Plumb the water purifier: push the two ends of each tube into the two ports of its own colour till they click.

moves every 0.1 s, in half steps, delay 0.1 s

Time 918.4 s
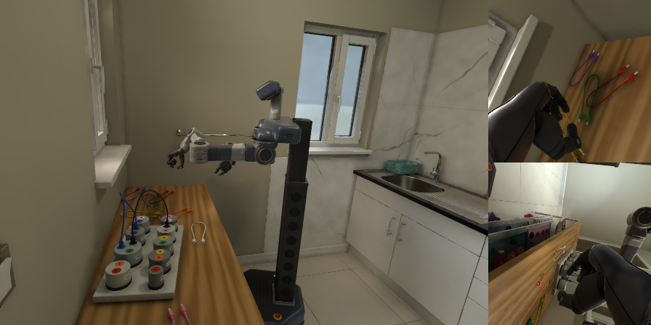C515 R467631666436555446565500424018t515524624i515570625m506544574r490541566l479539560e552615730 L405619627494598480596499471011t518471606i518435608m506457574r490460566l479461559e454573553

L453586501e501540519
L452586500e501544526
L452584500e503538527
L453584501
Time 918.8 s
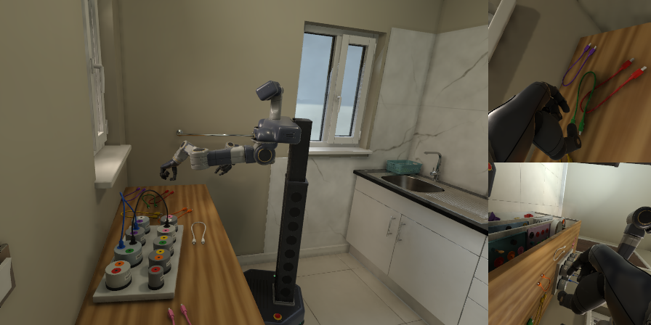C515 R467631666436555446565500424018t515524624i515570625m506544574r490541566l479539560e552615730 L393641628495598480596499471011t518471606i518435608m506457574r490460566l479461559e455584559

L455580502
L461570500
L468556500
L482530499
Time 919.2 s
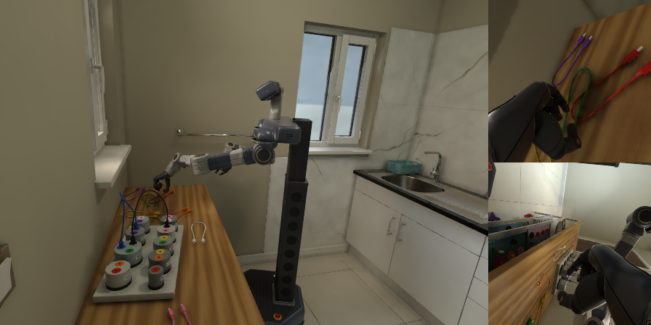C515 R467631666436555446565500424018t515524624i515570625m506544574r490541566l479539560e552615730 L383657628495598480596499471011t518471606i518435608m506457574r490460566l479461559e456592568

hold
hold
hold
hold
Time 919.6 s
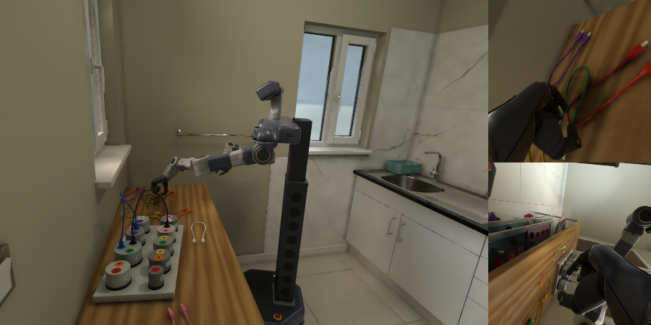C515 R467631666436555446565500424018t515524624i515570625m506544574r490541566l479539560e552615730 L382660628494598480596500471011t518471606i518435608m506457574r490460566l479461559e456592568

hold
hold
L502498501
hold
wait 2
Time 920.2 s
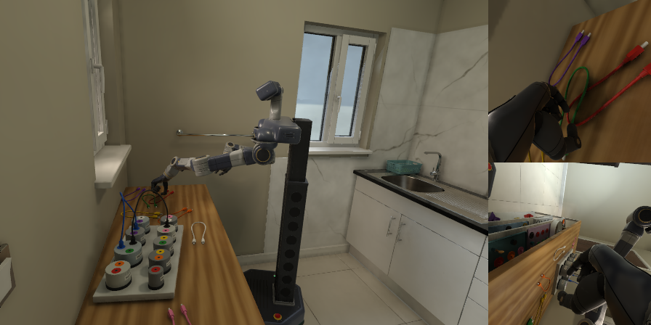C515 R467631666436555446565500424018t515524624i515570625m506544574r490541566l479539560e552615730 L382660629494598480596500471011t518471606i518435608m506457574r490460566l479461559e456592569

L502518504
L503538511
L505544512
L502538508500498500500
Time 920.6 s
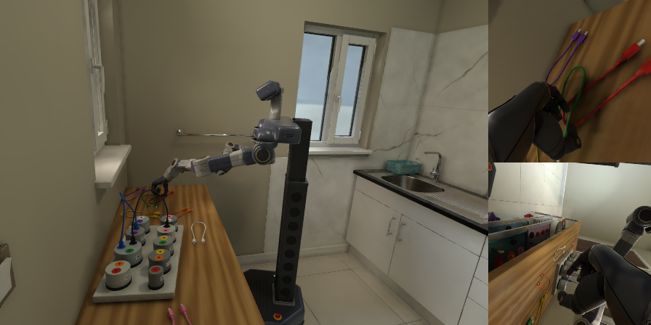C515 R467631666436555446565500424018t515524624i515570625m506544574r490541566l479539560e552615730 L382664630494598480596500471011t518471606i518435608m506457574r490460566l479461559e457594571

L502532504
L503526499e504506516
L504514498
hold
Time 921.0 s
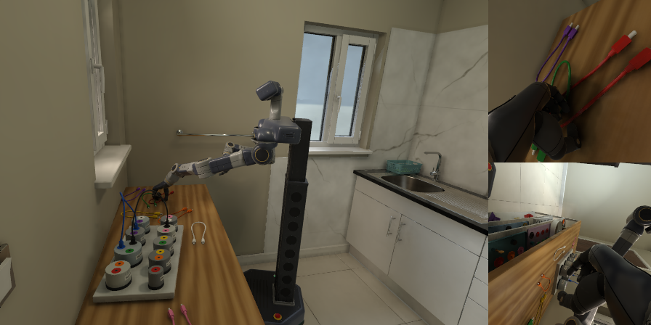C515 R467631666436555446565500424018t515524624i515570625m506544574r490541566l479539560e552615730 L382671632494598480596500472011t518471606i518435608m506457574r490460566l479461559e458597576

L502504497i500499500
hold
Lt500496500i500503501
Lt500495500i500504501
hold
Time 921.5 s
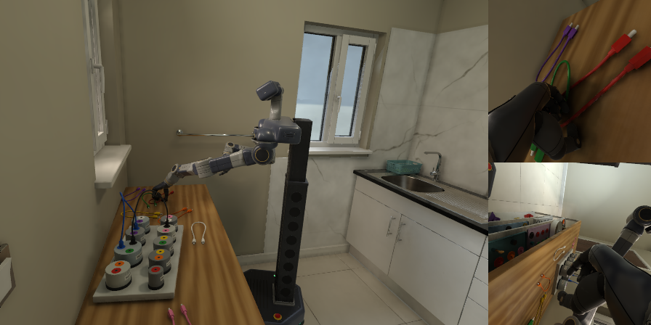C515 R467631666436555446565500424018t515524624i515570625m506544574r490541566l479539560e552615730 L382672632494598480596500472010t518471606i518436607m506457574r490460566l479461559e458597576

Lt500497500i501505500
Li501505500
hold
Lt500498500i501505500
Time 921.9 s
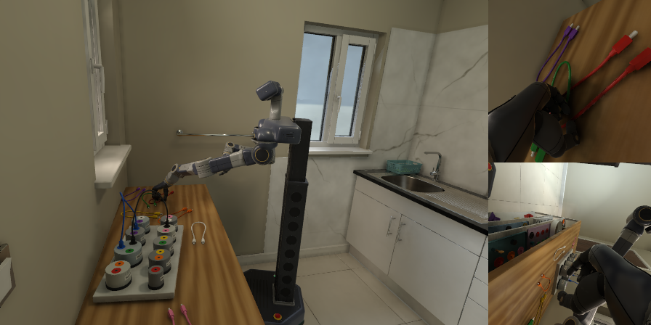C515 R467631666436555446565500424018t515524624i515570625m506544574r490541566l479539560e552615730 L381671632494598480596501472004t518466606i518438608m506457574r490460566l479461559e458597576

Lt500498500i500505500
Lt500498500i500505500
Lt500498500i500506500
Lt500498500
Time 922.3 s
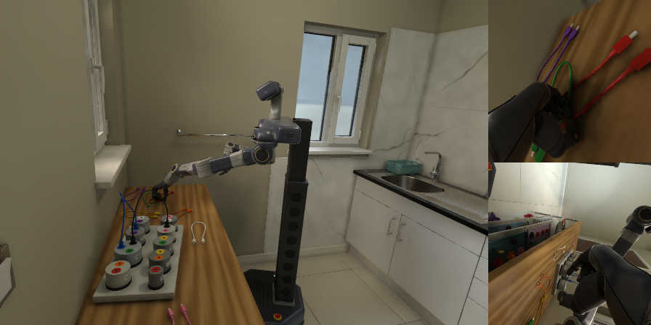C515 R467631666436555446565500424018t515524624i515570625m506544574r490541566l479539560e552615730 L381671632494598480596501472000t518464607i518441608m506457574r490460566l479461559e458597576

Lt500497500i501506500
Li501506499
Lt500497500i501506499
Lt500496499i500501499
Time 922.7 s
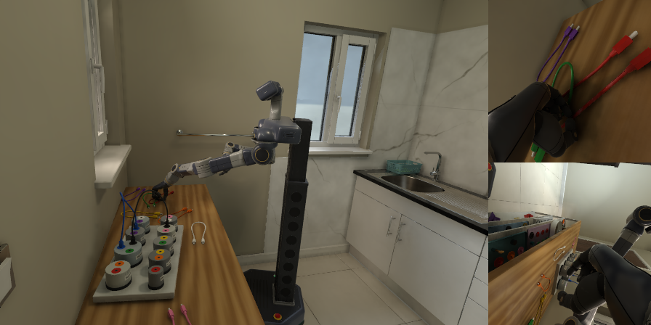C515 R467631666436555446565500424018t515524624i515570625m506544574r490541566l479539560e552615730 L381671632494598480596501472000t518462607i519445609m506457574r490460566l479461559e458597576

L506502497
L506496497t500496499
L505484496t500496500
L505476496t500495500
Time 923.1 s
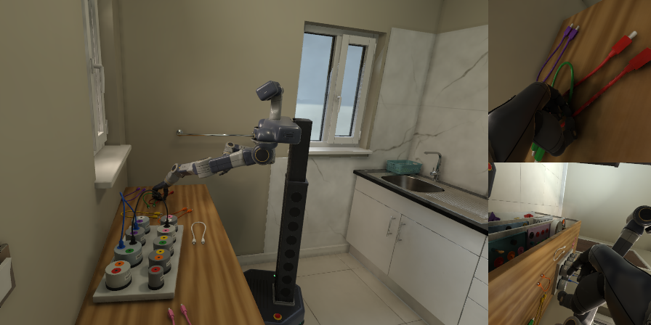C515 R467631666436555446565500424018t515524624i515570625m506544574r490541566l479539560e552615730 L382671632494598480596500472000t517460607i518444609m506457574r490460566l479461559e458597576

L502472497i500501499
L501472498t500499499i500502499
L501470498t502489493i503512493m500500499r500500499l500500499
L504472498t504480484i505521485m500500497r500500497l501500497
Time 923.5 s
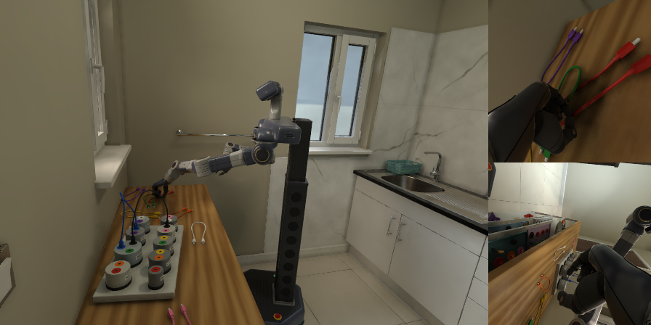C515 R467631666436555446565500424018t515524624i515570625m506544574r490541566l479539560e552615730 L382665632494598480596500472000t517458608i518443609m506457574r490460566l479461559e457594573

L504478498t505474477i505526478
L501484498i500525479m500500497r500500497
L501490498i504526478m500500497r500500497l501500498
Lt505474478m500500497l500500498
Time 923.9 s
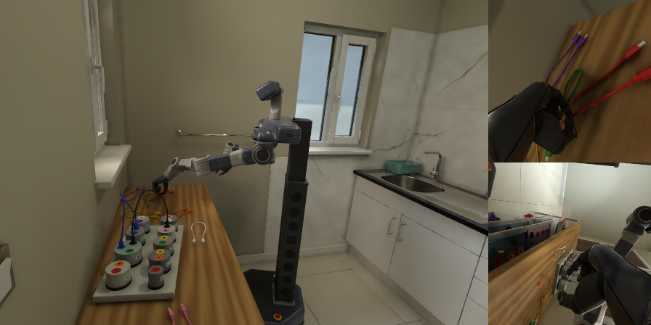C515 R467631666436555446565500424018t515524624i515570625m506544574r490541566l479539560e552615730 L382661631494598480596500472000t518458607i519444609m506456571r490460563l479461557e456593572

Lm500500497r500500497l500500498
Lm500500497r500500497l500500498
Li506526478m500500497l500499498
Lm500500497r500499497l500499498
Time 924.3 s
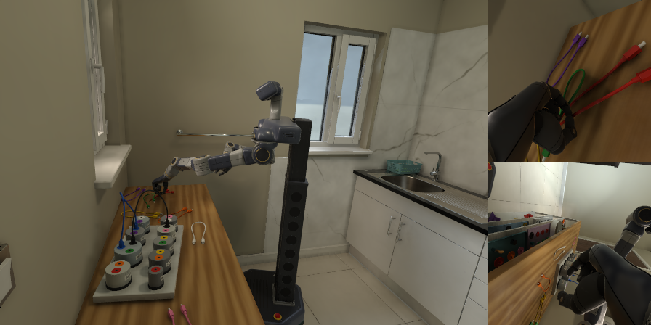C515 R467631666436555446565500424018t515524624i515570625m506544574r490541566l479539560e552615730 L382661631494598480596500472000t518457607i519444609m506456567r490460560l479461554e456593572

Lm500500497
L504500498m500499498l500499498
Lm500499498r499499499
Ll500499499
